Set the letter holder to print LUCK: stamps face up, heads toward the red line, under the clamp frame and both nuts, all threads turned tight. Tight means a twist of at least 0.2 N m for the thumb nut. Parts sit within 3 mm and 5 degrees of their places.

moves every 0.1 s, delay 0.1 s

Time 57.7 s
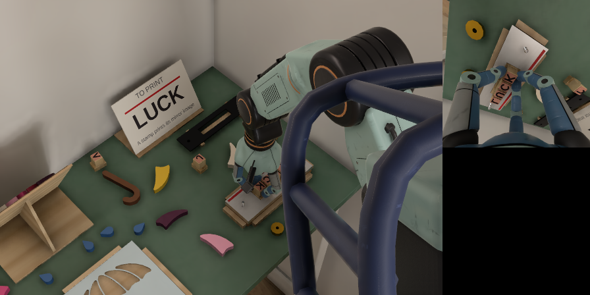C554 R521779430500600498431502572016t500469647i507504646m493504646e545646384

Rt500488499i504503500m496503500
Rt500497500i500500501m500500501
Rt500502501i498499501m502499501
Ri498498501m502498501
Rt500503500
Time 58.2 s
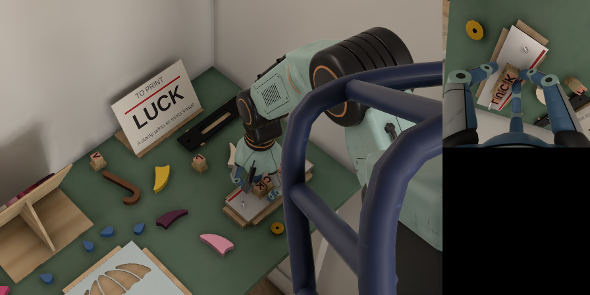C554 R521779430500600498431502572030t500458647i511507647m489507647e545646384

hold
hold
R500489500t500508500i513507500m487507500
R499477502t500497500i527515500m473515500
R494467511
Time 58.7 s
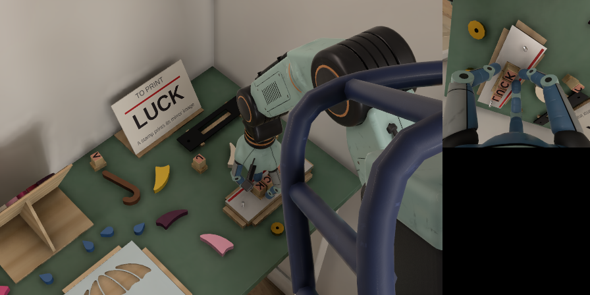C554 R521776430500600498431502572032t500464647i515509647m485509647e545645383

R488464524501499501500
R482476540505500502500
R477490552510500504500
R474499556517500508500
R473501558521500510500
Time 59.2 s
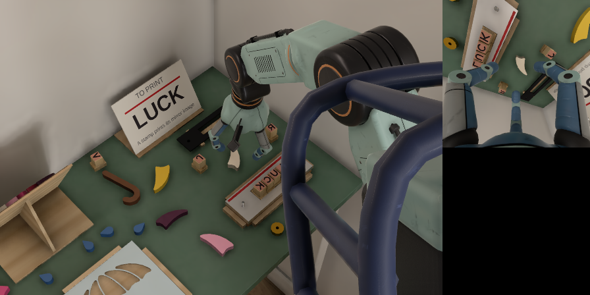C554 R512764449496600508430491571069t500457647i537521647m463521647e546645383

R474501557516500508500
R475504556
R479514546496501498500
R484524533487501493500
R490525519484500492500
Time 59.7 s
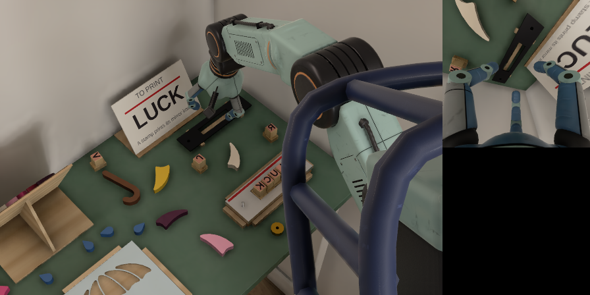C554 R499768476491598519432480570070t500457647i537521647m463521647e541661395

R496522509485500493500
R499514503490500495500
R500507500
R500502500499500500500
R500500500
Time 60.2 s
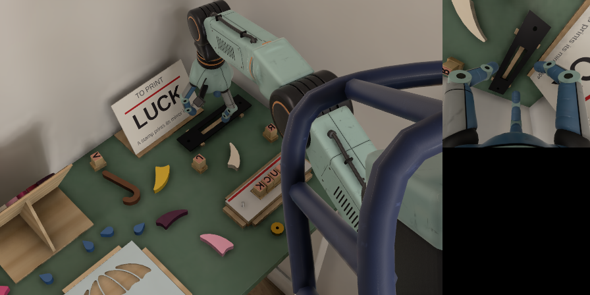C554 R498776480500600500431500572070t500457647i537521647m463521647e536688406

hold
hold
R500504500
R500511500
R500518501
R500522501
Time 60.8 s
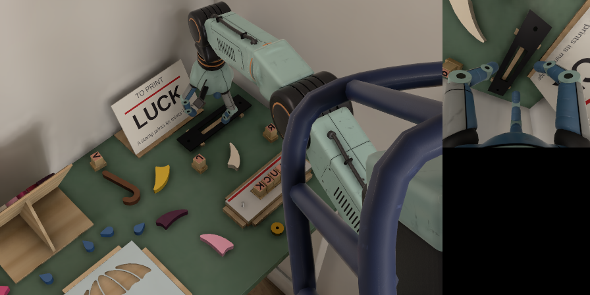C554 R498778480500600500431500572070t500457647i537521647m463521647e536690406

R500520501
R500515500
R500508500
hold
hold
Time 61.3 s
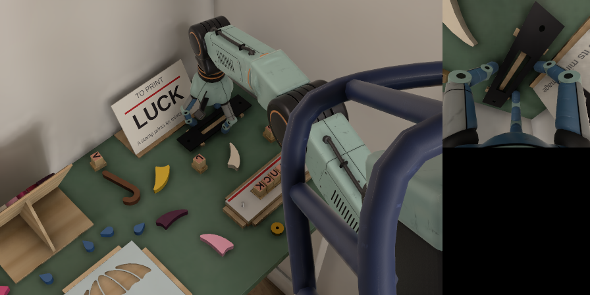C554 R498787480500600500431500572070t500457647i537521647m463521647e536696407

hold
Rt500505500i495498500m505498500
hold
Rt500505500i495498500m505498500
Rt500502500i497498499m502498499
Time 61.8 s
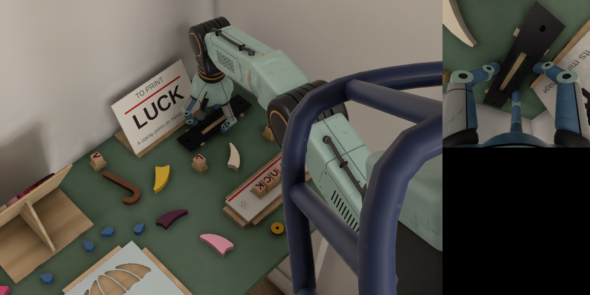C554 R498787480500600500431500572063t500460647i534520647m466520647e536695407

Rt500505499i494496498m506496498
Rt500507499i493495498m507495498
Rt500509498i493494498m508494498
Rt500509498m506494499
Rt500509498i496494499m504494499
Rt500508498m502494499
Ri498494499
R500498500t500507498i499494499m501495499
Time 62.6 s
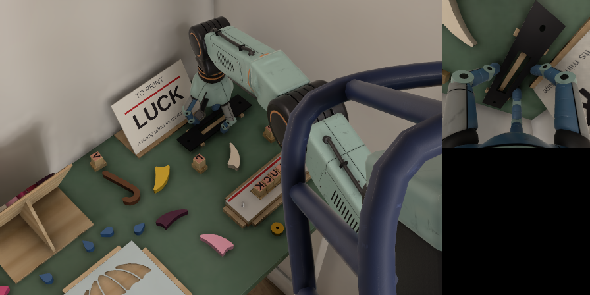C554 R498787480500600500431500572056t500461647i529519646m471519646e536695407

R500490500m500495499
R500481500
R500474499t500509498i498494499m502494499
R501470498501500500500
R505468493506500503500m502494499
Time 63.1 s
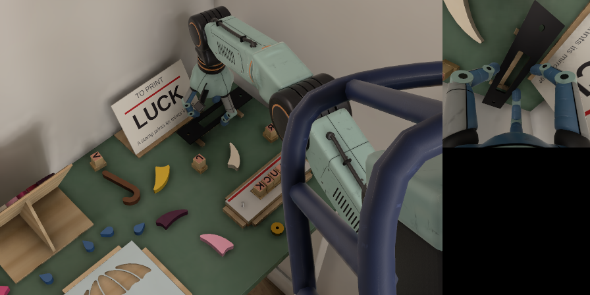C554 R498778480500600500431500572057t500460647i530518646m470518646e536691406

R510471485510500505500
R515478477514500507500
R518488472517500508500
R522493467516500507500
R526497461510500504500
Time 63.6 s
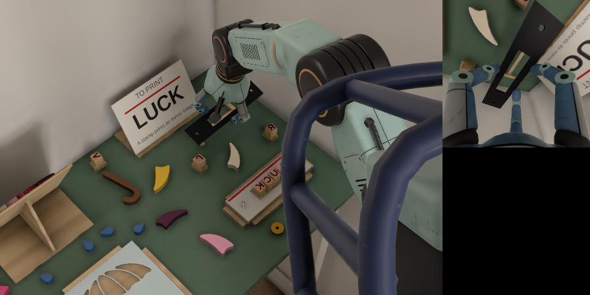C554 R504766470488596524432475569057t500460647i530518646m470518646e542658393

R528500457503500500500
R528501457494500496500
R527501458486500493500
R527501459480500491500
R525505463480500491500
